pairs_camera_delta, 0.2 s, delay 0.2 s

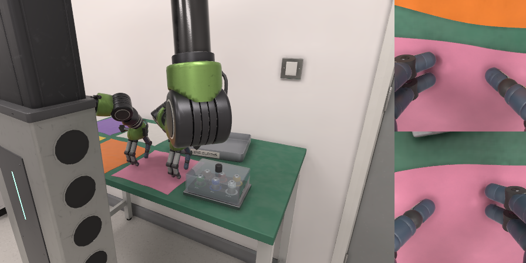R -58 137 915, 0 94 35, -48 31 -82, 50, tips 0 -35 145, 12 33 147, -12 33 147. L -224 105 1002, 0 94 35, 48 -31 82, 50, tips 0 34 145, 12 -32 146, -12 -32 146. Base. Camera 469, 0 -94 -35

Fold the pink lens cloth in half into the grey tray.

R: position x=+0 y=+6 z=+2 grip=+1 thumb thumb_x=+0 thumb_y=+0 thumb_z=+0 index index_x=+0 index_y=+0 index_z=+0 middle middle_x=+0 middle_y=+0 middle_z=+0 | L: position x=+0 y=+7 z=+2 grip=+1 thumb thumb_x=+0 thumb_y=+0 thumb_z=+0 index index_x=+0 index_y=-1 index_z=+0 middle middle_x=+0 middle_y=+0 middle_z=+0
